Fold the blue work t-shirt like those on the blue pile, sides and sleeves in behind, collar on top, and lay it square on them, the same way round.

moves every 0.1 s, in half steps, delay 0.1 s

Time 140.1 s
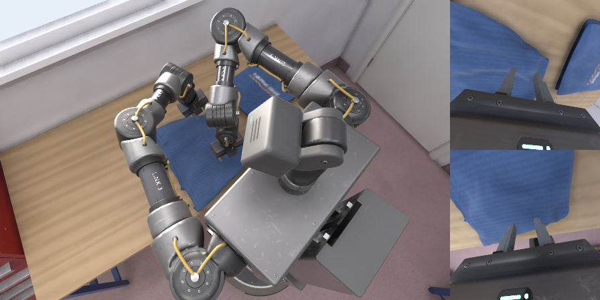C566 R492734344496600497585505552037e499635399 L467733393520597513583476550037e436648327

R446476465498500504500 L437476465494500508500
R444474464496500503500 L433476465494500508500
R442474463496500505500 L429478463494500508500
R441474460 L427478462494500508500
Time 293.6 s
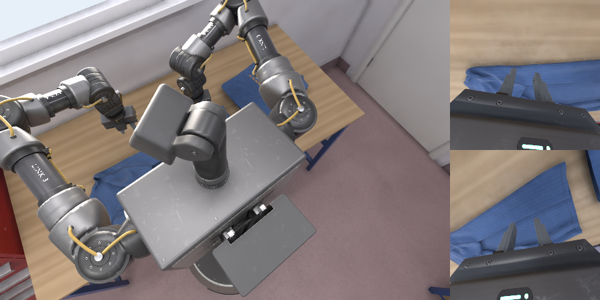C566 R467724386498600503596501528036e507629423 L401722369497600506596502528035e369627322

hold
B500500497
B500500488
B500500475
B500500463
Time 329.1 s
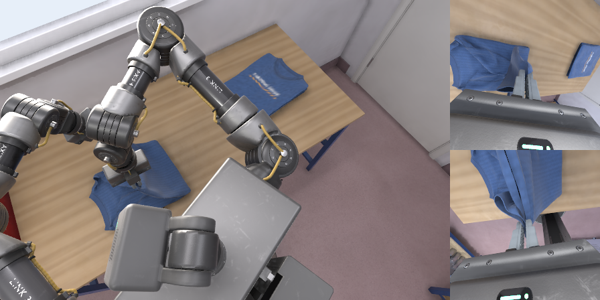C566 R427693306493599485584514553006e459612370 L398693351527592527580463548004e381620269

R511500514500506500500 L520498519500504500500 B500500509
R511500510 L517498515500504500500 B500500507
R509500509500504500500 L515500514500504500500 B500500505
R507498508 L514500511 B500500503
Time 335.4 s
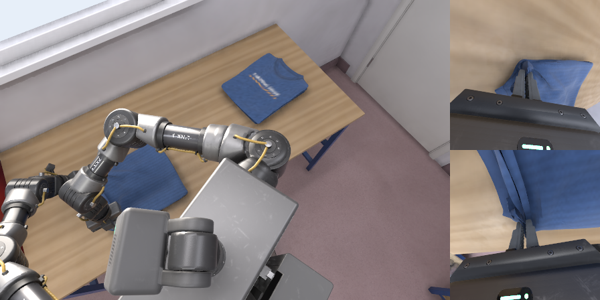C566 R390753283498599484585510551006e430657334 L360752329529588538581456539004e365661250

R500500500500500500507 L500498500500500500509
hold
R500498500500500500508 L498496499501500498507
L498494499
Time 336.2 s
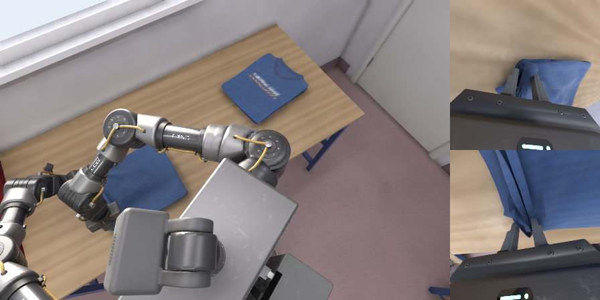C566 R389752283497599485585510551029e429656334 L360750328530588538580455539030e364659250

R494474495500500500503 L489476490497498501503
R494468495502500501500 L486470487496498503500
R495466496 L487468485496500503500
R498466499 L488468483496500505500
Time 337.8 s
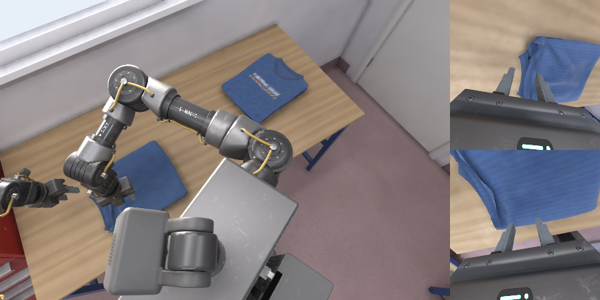C566 R407729304498600495589504546042e439637356 L355729307515597521588477542043e358634236

R523486571508508497504 L520486463493508505504
R519488576506508496500e531460537 L523486462493508505500
R515488579506508496500e531454533 L524486460492508507500
R509488578505506498500e531464533 L525488463492506507500
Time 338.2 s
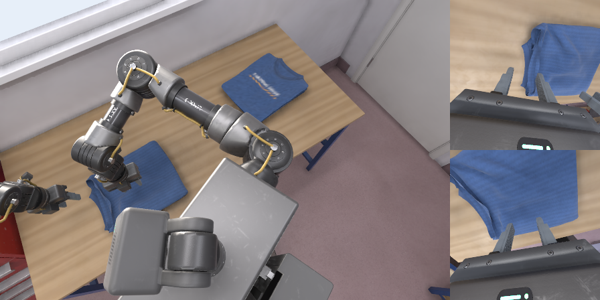C566 R411726318500600500591500541046e445630363 L359726300512598516590483539047e357629232

R504490573505506498503 L524490465495506506503
R497492574507508499500 L522494468495506506500
R491496569507508499500 L524496474493508505500
R486498562504508500500 L526498479494508504500
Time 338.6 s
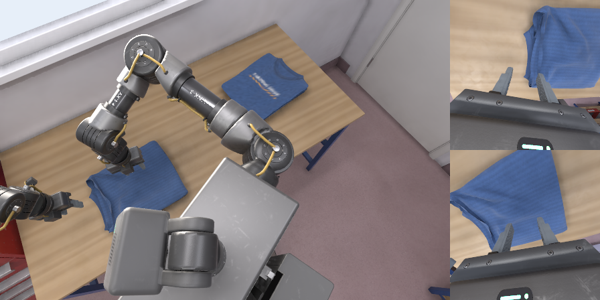C566 R411724333501600504593498536049e450628369 L364724293508599512593489536050e357626230

R484500557504508500500 L531500486496508503500
R482500556504508500500 L537502492499506502500
R480502555504508500503 L547502499499508502503
R480504555504508500500 L555502502497508501500
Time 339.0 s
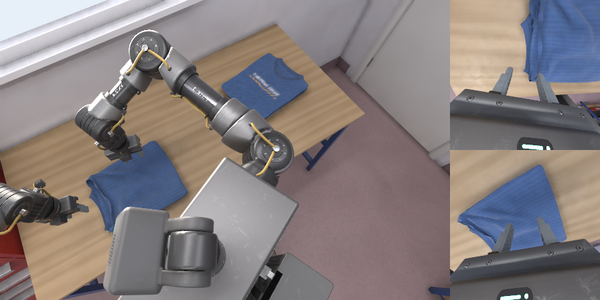C566 R409724342501600506595497532049e451628371 L369724291506599509594491532050e358625231

R480506555505508503504 L561504507497508501504
R478506554505506503500 L567506513497506501500e517492539
R480506550504506502500 L565506514499506502500e519494543
R481506544504506500500 L561506516499506502500e520500545
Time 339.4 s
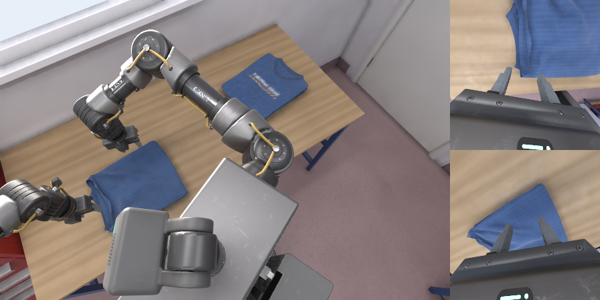C566 R404726354501600509596497527053e452630372 L382725292505600507596493527054e361624238

R484506532504506500500 L548506515499506502500
R487504523 L535506510
R493502514 L520504505
hold
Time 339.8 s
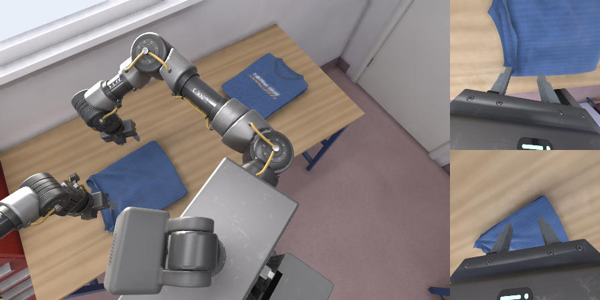C566 R401727361501599511597496524053e451631372 L391727294504600507597494524054e363625244

R499500502
R500500500
hold
B500500501
B502500510
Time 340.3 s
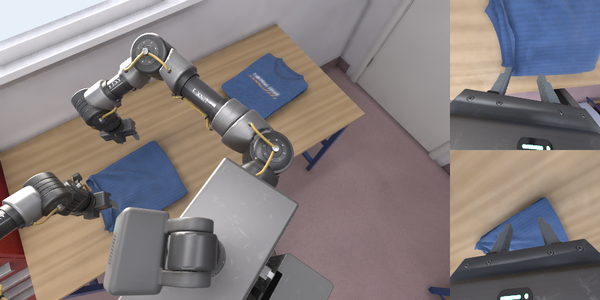C566 R401727361501599511597496524053e451631372 L391727295504600507597494524054e363625244

B505500525
R497500496 B508500543
R494500495 B510501556
R494500495 L495500496 B512501565
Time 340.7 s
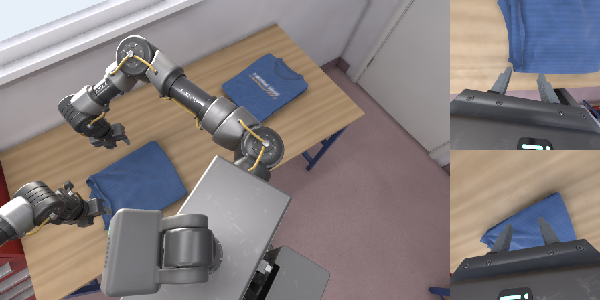C566 R386727351500599511594496534053e435631367 L384727284504600507594494534054e362625230

B512501565
B511501559
B510501551
B507500535
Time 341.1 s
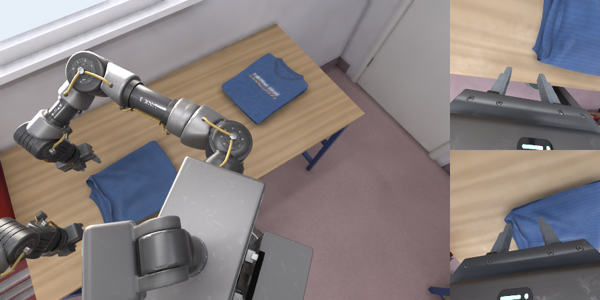C566 R364727331498599511586496551053e410631356 L374727265502600508586494550054e362625209

B503500519
R503500504 L503500504
R506498505
hold
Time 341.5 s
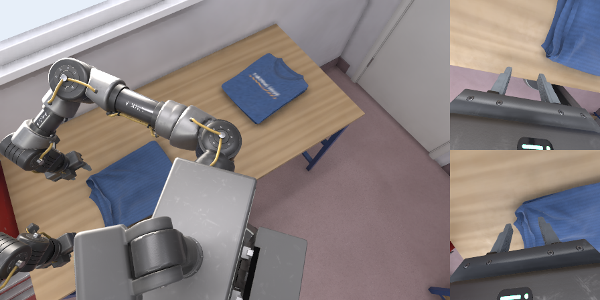C566 R361727328498599511584496553053e406631354 L373727262502600508584494553054e363625205

hold
hold
hold
R500500500
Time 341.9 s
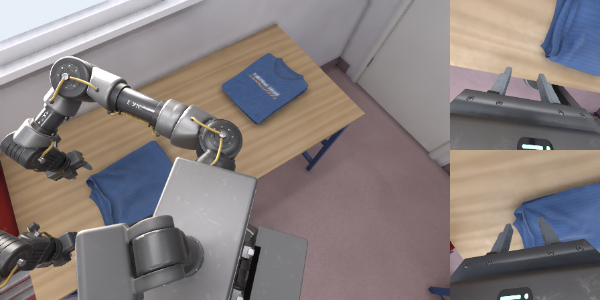C566 R361727328498599511584496553053e406631354 L373727262502600508584494553054e363625205

hold
hold
hold
R498502499 L503502504
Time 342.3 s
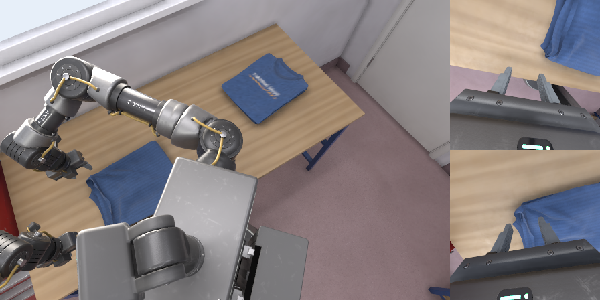C566 R361727328498599511585496553053e406631354 L373727262502600508584494553054e363625205

R496506498501500498503 L506502510501500498503
R497512496500500496500 L513506520
R494516495500502496504 L518510527501500498500
R492522494499502493500 L523516531502502496500
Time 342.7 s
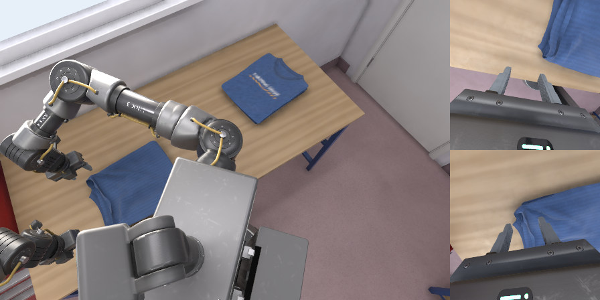C566 R361729328500599511585494553057e405632352 L375728265503600508584493553057e363626208

R492526494499502493500 L525518535
R492528494499500493500 L524522534502500496500
R494526495499500493504 L524524534504500497503
R495528496499502493500 L520526532504500495500
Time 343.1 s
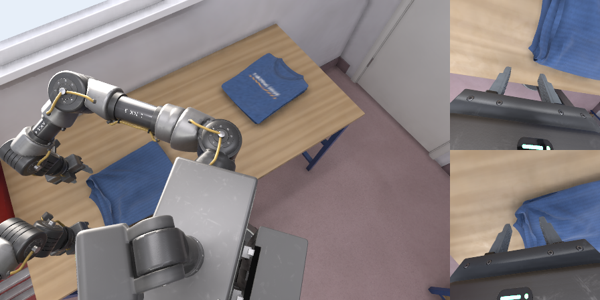C566 R359733327504599511585491553061e403636349 L379731271505599509584491553060e363629213

R495528496499502493500 L519526529503502495500
R497528496501502494500 L516530526502502496500
R498528499501500494500 L517530524502502496503
R500528500500500496500 L515534523
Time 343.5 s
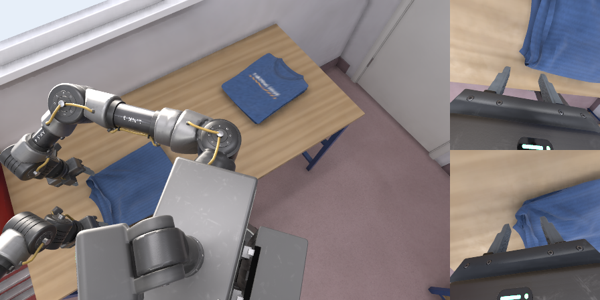C566 R358740326510599510584486552061e400642343 L384738277508599511585487552063e364636219

R500528500 L513534520503500499500
R500526500498500499500 L510534516503500499500
R500524500 L507530512
R500518500 L505524507
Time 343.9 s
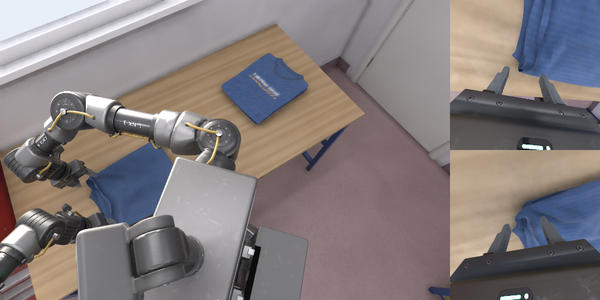C566 R358744326511599510584485552061e400645342 L385743280509599512585486551063e364641221

R498510499500500500500 L503516504
R500504500
hold
hold
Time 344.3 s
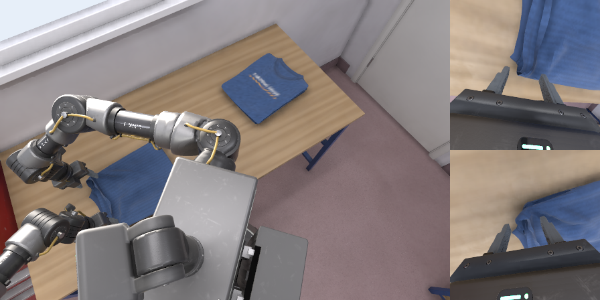C566 R358746326511599509584485552061e400647341 L386746281509599512585486551063e365644223

L500500500
R500502500 L499502502
R500506500 L499506502
R503510499 L502508501
R503512499 L500510500
R503512499 L500512500
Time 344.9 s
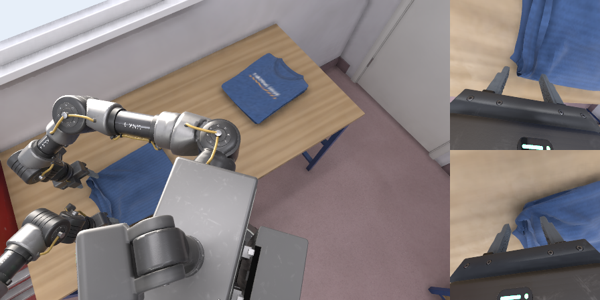C566 R358748326511599509584485552061e400649341 L386747281510599512585486551063e365645223

R502512501 L500514500e502504505
R500512500 L502514501
R500512500 L499512502
R503512499 L499512502501500498500
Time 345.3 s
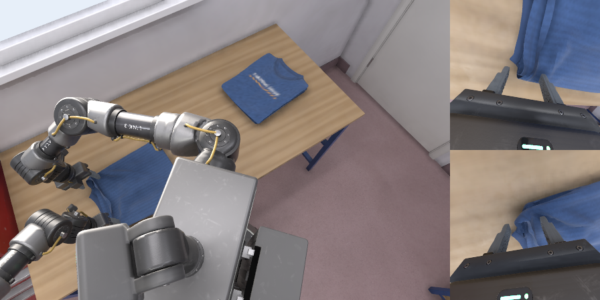C566 R359750326511599509584485552061e400650341 L386750281509599512585486551063e365646224

R503512499 L500512500
R503512499 L500512500
R501512498 L500512500
R500512500 L502512501
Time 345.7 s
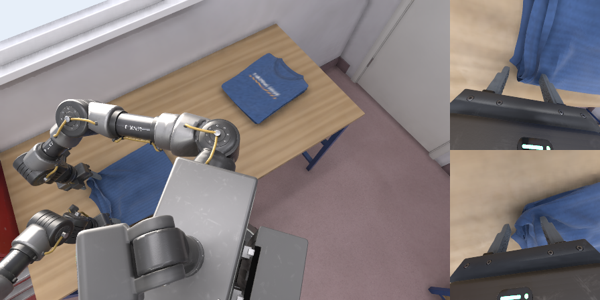C566 R359752326511599509584485552061e400652340 L386753282510599513584485551063e365649224

R502512501 L502512501
R502512501 L502514501
R503514499 L499514502
R502512501501500498500 L499512502
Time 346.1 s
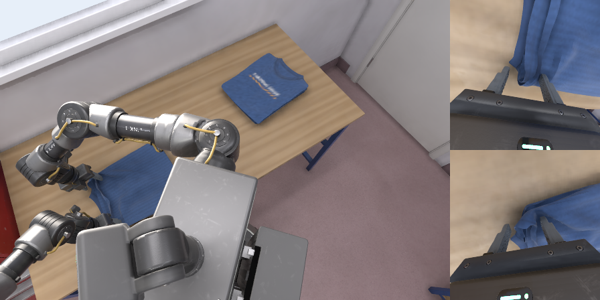C566 R359755326511599509584485552061e400654340 L386755282510599513584485551063e365650224

R502510501 L500510500
R500506500 L500506500
R500504500 L500504500
hold
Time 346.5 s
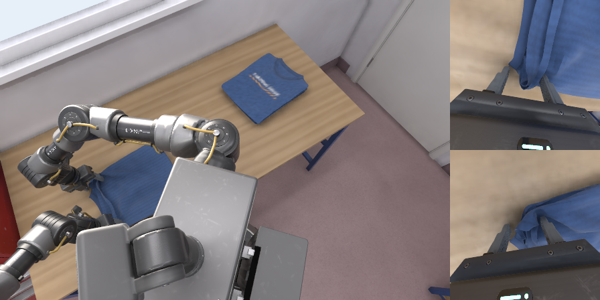C566 R359757326512599510584484552061e399655339 L386757282510599513584485551063e365652225

hold
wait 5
R500502500 L500502500
R502506501 L500504500
R502508501 L500506500
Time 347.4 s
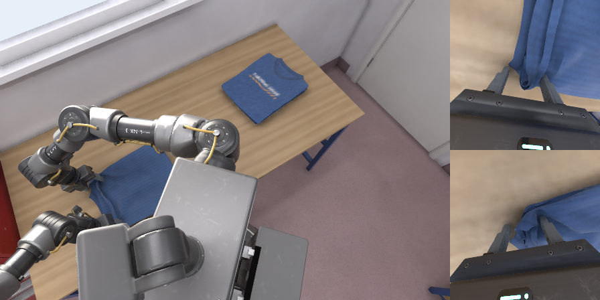C566 R359757326512599510584485552061e399656339 L386757282510599513584485551063e365652225

R502508501
R500508500
L500504500
hold
